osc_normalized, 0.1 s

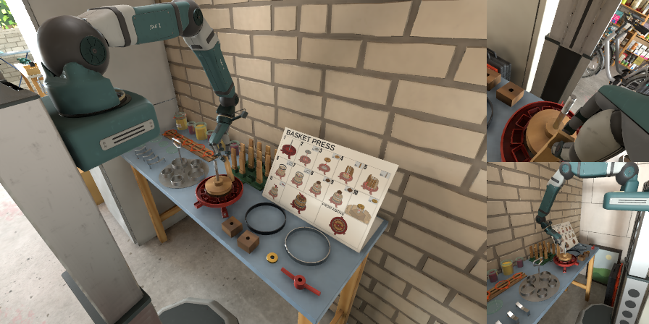R 464 56 994, -1 -29 -96, -98 18 -5, 0, tips 15 36 124, 16 55 125, 7 44 63. Base. Camera -139 -568 1535, 63 55 -55, 62 -78 -7

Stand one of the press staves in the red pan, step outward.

[0.000, -0.001, -0.019, 0.000, 0.000, 0.000, 1.00, 0.000, 0.000, 0.000, 0.000, 0.000, 0.000, 0.000, 0.000, 0.000, 0.000, 0.000, 0.000]
